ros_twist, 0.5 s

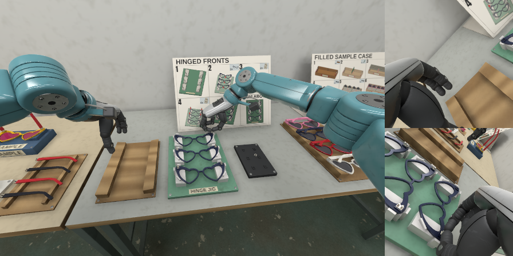R 657 -179 41, -2 4 -100, 19 98 3, 0, tips 18 38 106, 19 52 108, 6 45 64. L 593 129 113, -1 0 -100, -99 17 1, 71, tips 15 -4 124, 21 -90 126, 4 -90 126. Base. Camera 227 -18 394, 79 -16 -60, -20 -98 0

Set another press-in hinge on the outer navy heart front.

right_twist: {linear: {x: 0.003, y: 0.003, z: -0.012}, angular: {x: 0.05, y: 0.02, z: -0.03}}
right_gripper: {position: 0.000}
right_thumb: {thumb_x: 0.000, thumb_y: 0.000, thumb_z: 0.000}
right_index: {index_x: 0.000, index_y: 0.000, index_z: 0.000}
right_middle: {middle_x: 0.000, middle_y: 0.000, middle_z: 0.000}
left_twist: {linear: {x: 0.000, y: 0.000, z: 0.000}, angular: {x: 0.00, y: 0.00, z: 0.00}}
left_gripper: {position: 0.071}
left_thumb: {thumb_x: 0.000, thumb_y: 0.000, thumb_z: 0.000}
left_index: {index_x: 0.000, index_y: 0.000, index_z: 0.000}
left_middle: {middle_x: 0.000, middle_y: 0.000, middle_z: 0.000}
cmd_vel: {linear: {x: 0.000, y: 0.000}, angular: {z: 0.000}}
